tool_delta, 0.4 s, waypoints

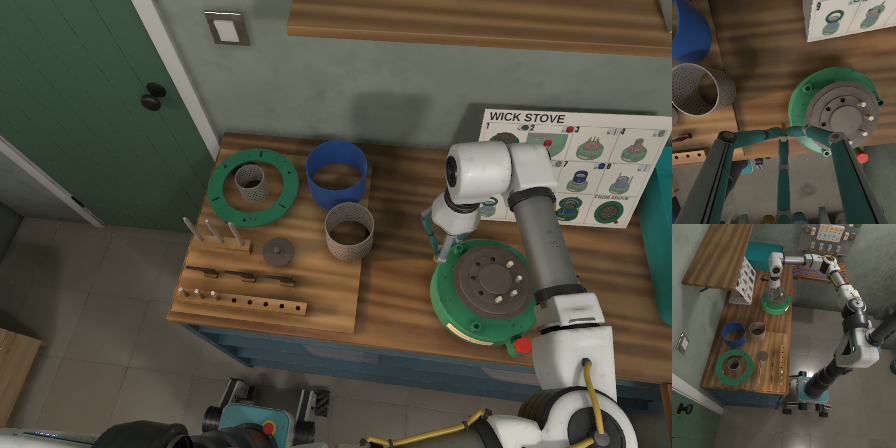R 183 821 350, 0 100 -1, 71 0 -71, 6, tips 0 -9 200, 8 4 200, -8 4 199. Base. Camera 1893, -4 89 45, 100 4 0

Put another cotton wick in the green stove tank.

R606588516499500480494t500506498i493495497m508495497 B500500500
